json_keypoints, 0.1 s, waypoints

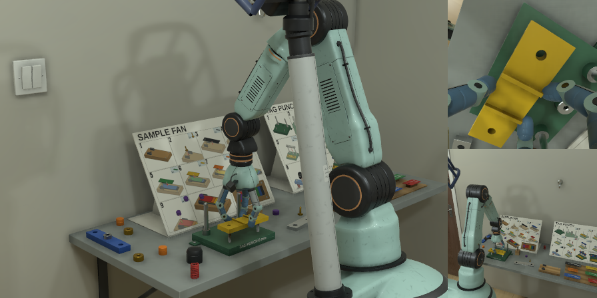R 315 14 68, 1 0 -100, 100 -4 1, 48, tips 0 -38 147, 23 17 145, -23 17 145. Base. Camera -838 1209 685, 69 -68 -25, -70 -71 0
{"arm": {"points": [314.5, 14.4, 188.2, 281.5, 15.7, 68.0, 349.1, 13.3, 68.4], "thumb": [0.0, -38.1, 146.7], "index": [23.4, 17.0, 145.3], "middle": [-22.6, 17.0, 145.1]}, "base": [0.0, 0.0, 0.000]}

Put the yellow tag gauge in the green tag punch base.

{"arm": {"points": [314.0, 15.7, 186.2, 289.0, 15.1, 65.9, 341.6, 13.9, 66.5], "thumb": [0.0, -25.6, 143.6], "index": [17.1, 9.7, 142.5], "middle": [-18.4, 10.1, 143.0]}, "base": [0.1, 0.3, 0.000]}
